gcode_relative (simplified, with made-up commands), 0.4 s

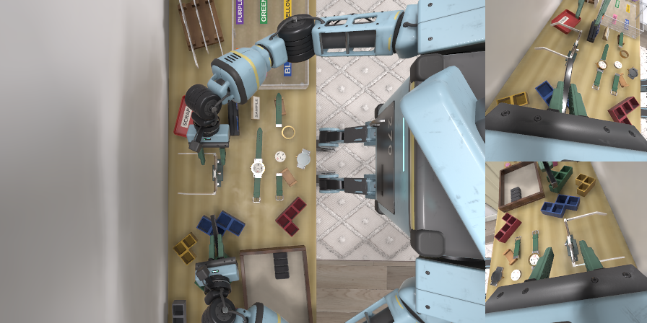R 552 6 976, -1 69 -73, 100 0 -2, 51. L 539 242 988, 13 -70 -70, -98 -18 0, 12. Base. Camera 428 15 1810, 4 -1 -100, -100 0 -4

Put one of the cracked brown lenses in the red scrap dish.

T1 G91 G1 X3.4 Y5.8 Z-3.4 A-0.5 B-0.3 C0.4 S50.5
T2 G91 G1 X0.0 Y0.0 Z0.0 A0.0 B0.0 C0.0 S0.0
